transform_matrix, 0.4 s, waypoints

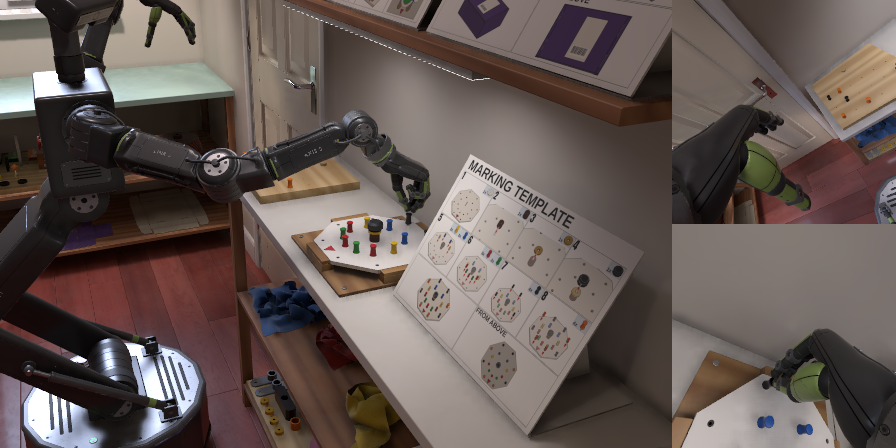R 658 -519 80, 7 -3 -100, 97 -21 8, 0, tips 15 41 125, 24 51 126, 6 52 125, -10 40 66, -21 39 59. L 288 175 343, 0 0 -100, -100 0 0, 96, tips 15 12 123, 21 -106 124, 4 -106 125, -13 -107 122, -28 -104 102. Base. Camera -25 -1737 685, 35 84 -42, 92 -38 0
right matrix: 0.210 0.975 0.074 0.658 0.978 -0.209 -0.028 -0.519 -0.011 0.078 -0.997 0.080; gripper: 0.000; thumb: 0.015 0.041 0.125; index: 0.024 0.051 0.126; middle: 0.006 0.052 0.125; ring: -0.010 0.040 0.066; little: -0.021 0.039 0.059
left matrix: 0.000 -1.000 -0.001 0.288 -1.000 0.000 0.001 0.175 -0.001 0.001 -1.000 0.343; gripper: 0.096; thumb: 0.015 0.012 0.123; index: 0.021 -0.106 0.124; middle: 0.004 -0.106 0.125; ring: -0.013 -0.107 0.122; little: -0.028 -0.104 0.102
base: 0.000 0.000 0.000

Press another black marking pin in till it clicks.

right matrix: 0.210 0.975 0.073 0.657 0.978 -0.209 -0.027 -0.520 -0.011 0.078 -0.997 0.063; thumb: 0.015 0.045 0.123; index: 0.023 0.049 0.125; middle: 0.006 0.050 0.124; ring: -0.010 0.041 0.062; little: -0.020 0.040 0.056
left matrix: 0.000 -1.000 -0.001 0.287 -1.000 0.000 0.000 0.175 0.000 0.001 -1.000 0.343
